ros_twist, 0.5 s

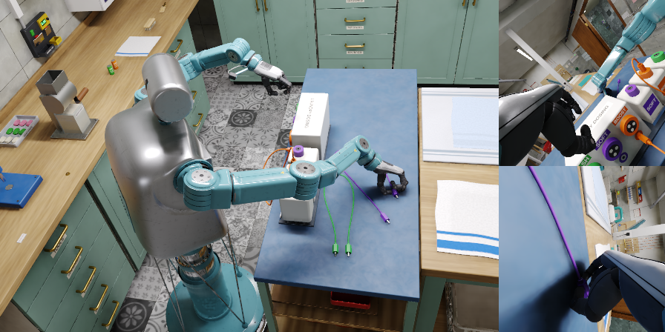R 677 -328 881, -15 -51 -85, 96 -27 0, 3, tips 18 33 105, 18 60 107, 7 43 70. L 502 97 1132, 19 -28 -94, -54 77 -34, 14, tips 17 -26 106, 17 -68 107, 6 -44 74. Base. Camera -91 -1164 2158, 23 68 -69, 88 -44 -15

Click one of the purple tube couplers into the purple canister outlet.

right_twist: {linear: {x: 0.004, y: 0.015, z: 0.082}, angular: {x: 0.00, y: 0.00, z: 0.00}}
right_gripper: {position: 0.000}
right_thumb: {thumb_x: 0.000, thumb_y: -0.004, thumb_z: 0.002}
right_index: {index_x: 0.000, index_y: 0.004, index_z: 0.002}
right_middle: {middle_x: 0.000, middle_y: 0.000, middle_z: -0.006}
left_twist: {linear: {x: 0.000, y: 0.000, z: 0.000}, angular: {x: 0.00, y: 0.00, z: 0.00}}
left_gripper: {position: 0.015}
left_thumb: {thumb_x: 0.000, thumb_y: 0.000, thumb_z: 0.000}
left_index: {index_x: 0.000, index_y: 0.000, index_z: 0.000}
left_middle: {middle_x: 0.000, middle_y: 0.000, middle_z: 0.000}
cmd_vel: {linear: {x: 0.000, y: 0.000}, angular: {z: 0.000}}
